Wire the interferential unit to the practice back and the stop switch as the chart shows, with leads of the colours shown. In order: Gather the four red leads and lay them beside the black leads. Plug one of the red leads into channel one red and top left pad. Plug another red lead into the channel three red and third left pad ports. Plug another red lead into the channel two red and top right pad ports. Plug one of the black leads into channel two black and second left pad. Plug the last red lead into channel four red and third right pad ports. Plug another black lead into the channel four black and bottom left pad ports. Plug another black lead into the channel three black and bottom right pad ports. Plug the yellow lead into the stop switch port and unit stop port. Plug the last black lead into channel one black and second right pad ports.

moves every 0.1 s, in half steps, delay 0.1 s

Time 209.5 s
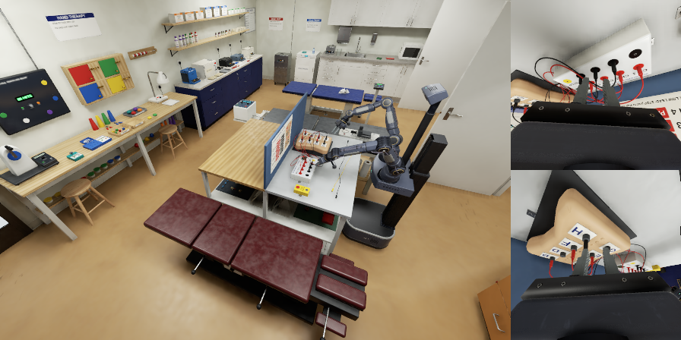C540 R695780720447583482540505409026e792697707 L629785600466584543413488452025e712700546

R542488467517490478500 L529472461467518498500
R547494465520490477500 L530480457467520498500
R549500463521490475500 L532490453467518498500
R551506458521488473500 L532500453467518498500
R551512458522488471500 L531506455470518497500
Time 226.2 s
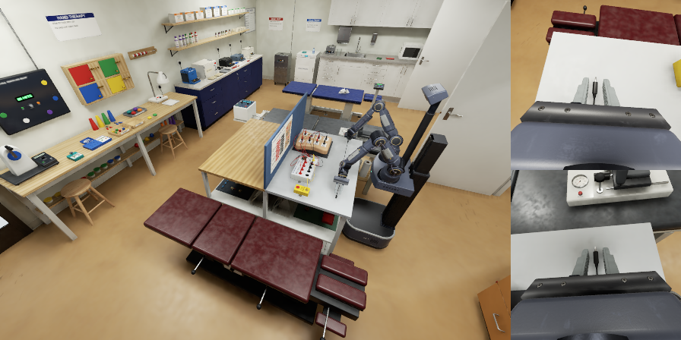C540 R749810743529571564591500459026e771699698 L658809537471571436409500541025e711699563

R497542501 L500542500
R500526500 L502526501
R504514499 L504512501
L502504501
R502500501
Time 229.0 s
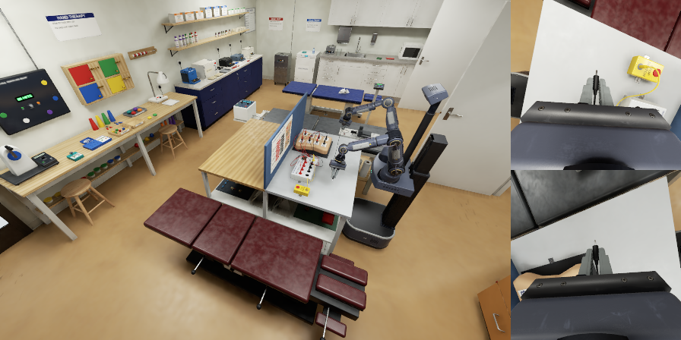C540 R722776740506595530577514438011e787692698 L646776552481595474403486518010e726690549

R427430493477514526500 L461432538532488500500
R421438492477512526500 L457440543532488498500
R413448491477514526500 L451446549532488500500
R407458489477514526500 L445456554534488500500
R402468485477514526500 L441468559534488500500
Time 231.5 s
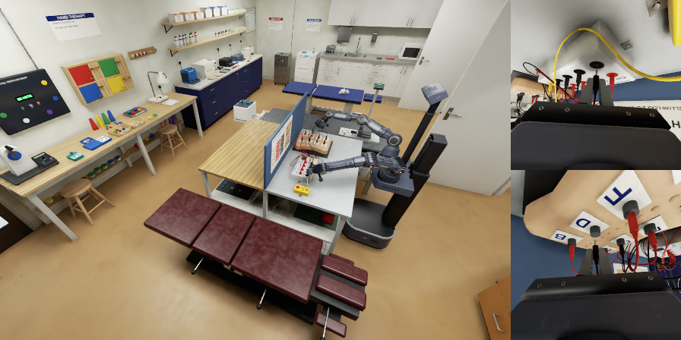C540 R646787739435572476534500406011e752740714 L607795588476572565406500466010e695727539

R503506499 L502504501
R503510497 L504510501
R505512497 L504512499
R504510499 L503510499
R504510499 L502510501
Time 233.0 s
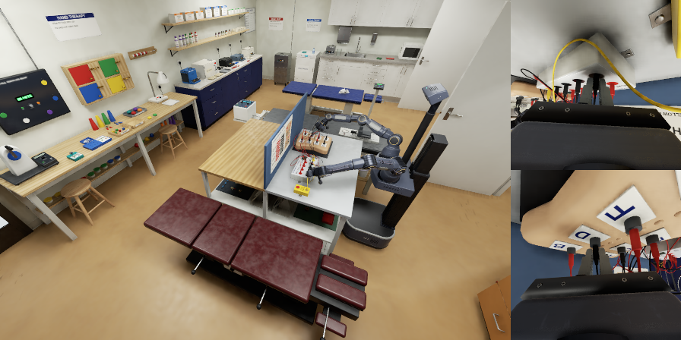C540 R646793739432570476534501406011e754742716 L607801588475571566406499466010e693730538

R505514497 L504512499
R503504499 L502504501
R503498499 L502500501497500497500
R501496498 L502496501
R501494498
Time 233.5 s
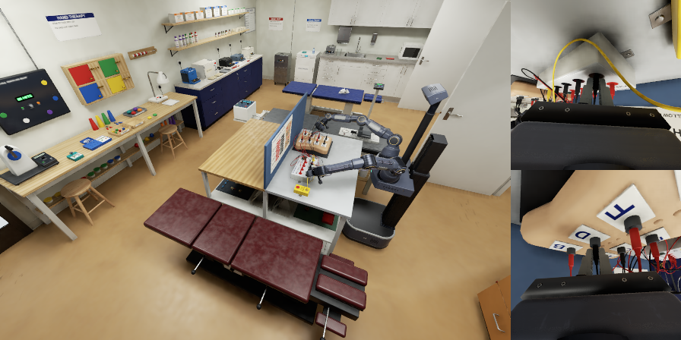C540 R646793739434572476534500406011e753742715 L607801588476572566406500466010e693730539

hold
hold
hold
R504498499500500500500
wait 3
R503498499500500500515 L502496501500500500515
hold
hold
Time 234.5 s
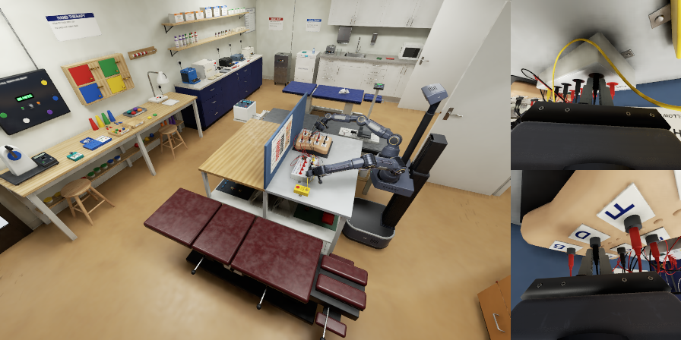C540 R646793739435572476534500406011e752742715 L607801588476572565406500466010e694730539

hold
hold
L503498499
R506498500 L503498497
R517484505499500502500 L509484486
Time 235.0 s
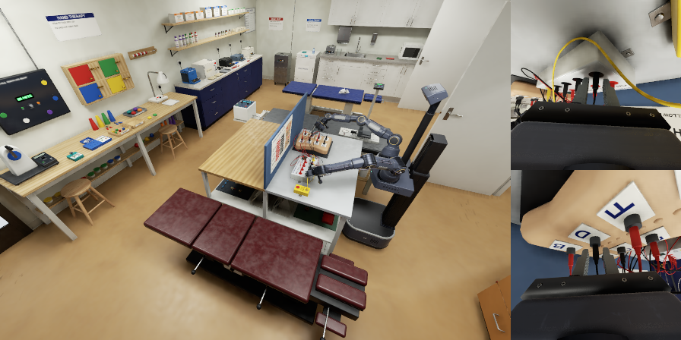C540 R646793739435572476534500406026e752742714 L607801588476572565406500466025e694730539

R532464512499500502534 L516466469500500500534
R555446520 L523444448
R572440525 L528432433
R579440527 L530424426
R579448527 L533426424
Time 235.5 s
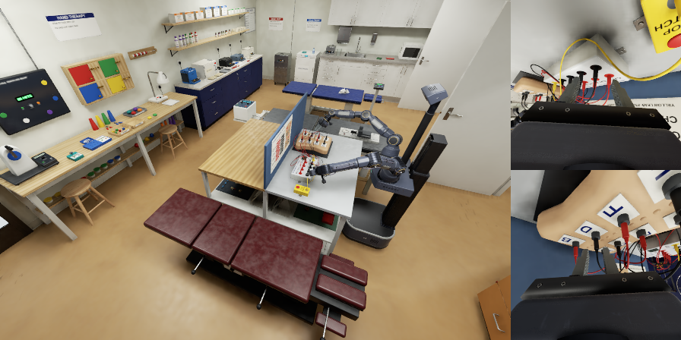C540 R656783743435572476534500406027e763730719 L611790578476572565406500465059e699722534

R581450528 L532426420
R578454527 L531430424
R568458524 L528438433
R553468519 L520452450
R530482510 L511472472
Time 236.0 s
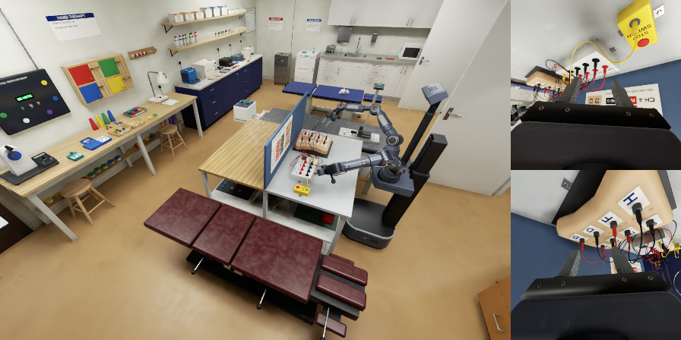C540 R677770750434572476534500406060e781717722 L619771557476572565406500465059e709713527

L505490491
hold
hold
R504498499
hold
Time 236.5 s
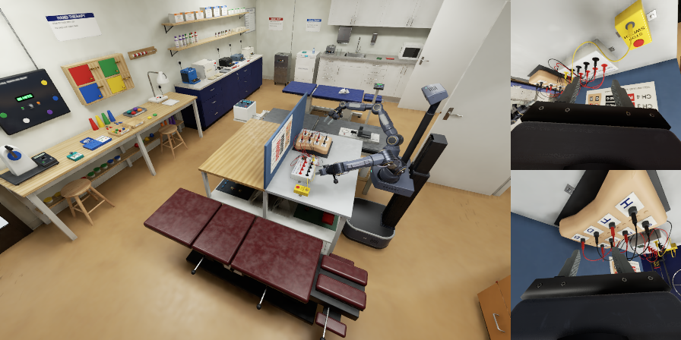C540 R680768751435572476534500406060e784716722 L620768553476572565406500466059e711713526

hold
hold
hold
hold
hold
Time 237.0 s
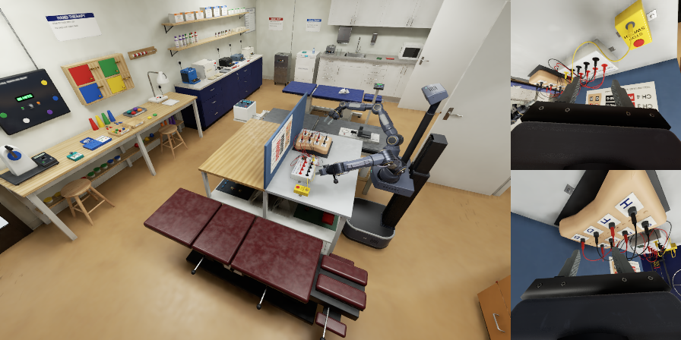C540 R680768751435572476534500406060e784716722 L620768554476572565406500466059e711713526

hold
hold
hold
hold
hold
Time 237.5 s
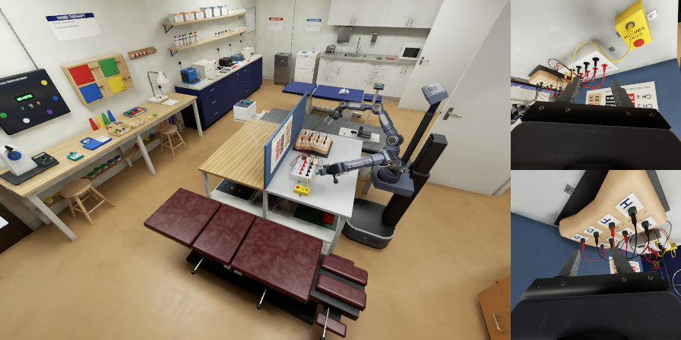C540 R680768751435572476534500406060e784716722 L620768554476572565406500466059e711713526

done
